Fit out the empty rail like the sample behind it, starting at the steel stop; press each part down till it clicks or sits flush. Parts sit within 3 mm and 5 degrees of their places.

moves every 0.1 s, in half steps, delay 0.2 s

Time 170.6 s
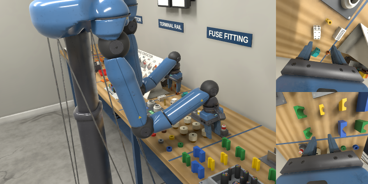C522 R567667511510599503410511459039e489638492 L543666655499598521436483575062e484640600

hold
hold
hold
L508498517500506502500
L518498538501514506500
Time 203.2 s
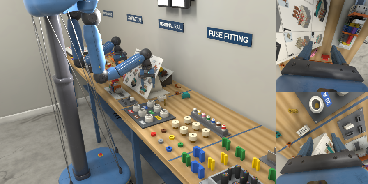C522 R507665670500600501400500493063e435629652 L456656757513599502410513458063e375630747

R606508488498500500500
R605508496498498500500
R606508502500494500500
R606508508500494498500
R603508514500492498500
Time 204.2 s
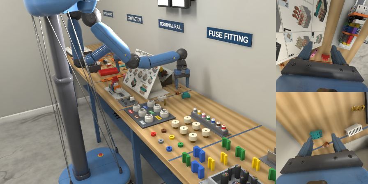C522 R562670670499600500401499486063e484608658 L456656757513599502410513458063e375630747

hold
R498498500
hold
hold
hold
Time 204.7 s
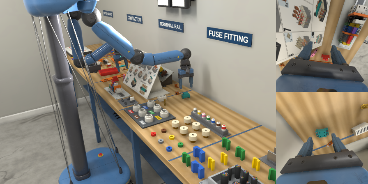C522 R565670671500600500401500485063e486606659 L456656757513599502410513458063e375630747

hold
hold
R498524500 L492502523500496500465
R498546500 L485506551502490502500
R500552502500498500500 L478508576502486502500
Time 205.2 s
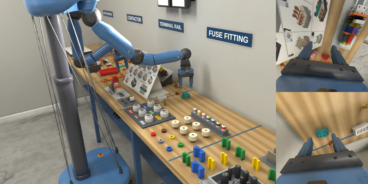C522 R565671671500600500401500485063e486606659 L456656758513599502410513457063e375630746

R502548502 L475510596502482504500
R500542502 L472512604501480506500
R500536500 L470512606501480506500
R500520500 L468512605501480506500
R500504500500500500460 L470510604499478506500
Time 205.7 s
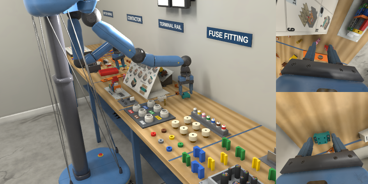C522 R565685671500600500401500484063e489603659 L448660785508600504419509442028e378630746

R498500500500500500460 L470510604499478506500
R500500500500500500460 L470512606499480506500
L470512604497480506500
R500498500500500500460 L470510604497480506500
R498498500500500500490 L470510604498480504500
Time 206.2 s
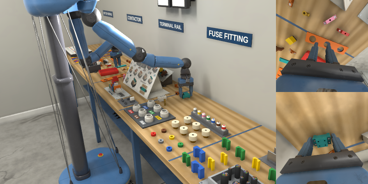C522 R565686671500600500401500484053e490602660 L440663813503600502432504427028e388629755

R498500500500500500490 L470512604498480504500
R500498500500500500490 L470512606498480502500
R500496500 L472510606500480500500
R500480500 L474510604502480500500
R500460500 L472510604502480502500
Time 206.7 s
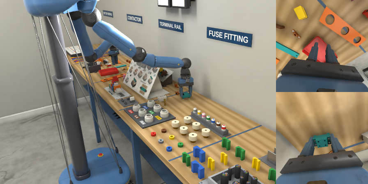C522 R565686671500600500401500484053e490603659 L432666839501600499445500416028e394625774

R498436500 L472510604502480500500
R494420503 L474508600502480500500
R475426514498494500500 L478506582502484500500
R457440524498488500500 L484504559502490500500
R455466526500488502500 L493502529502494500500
